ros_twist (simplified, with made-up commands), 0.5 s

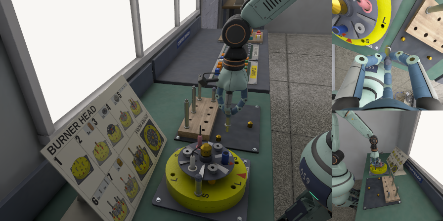R 303 -134 1028, 0 -1 -100, -45 -89 1, 9, tips 0 -12 145, 11 6 145, -10 7 144. Base. Camera 542 529 1448, -5 -86 -51, -99 9 -5

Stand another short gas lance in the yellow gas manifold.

twist: {linear: {x: -0.003, y: 0.179, z: -0.039}, angular: {x: 0.00, y: 0.00, z: 0.00}}
gripper: {position: 0.018}
thumb: {thumb_x: 0.000, thumb_y: 0.000, thumb_z: 0.000}
index: {index_x: 0.000, index_y: 0.000, index_z: 0.000}
middle: {middle_x: 0.000, middle_y: 0.000, middle_z: 0.000}
cmd_vel: {linear: {x: 0.000, y: 0.000}, angular: {z: 0.000}}
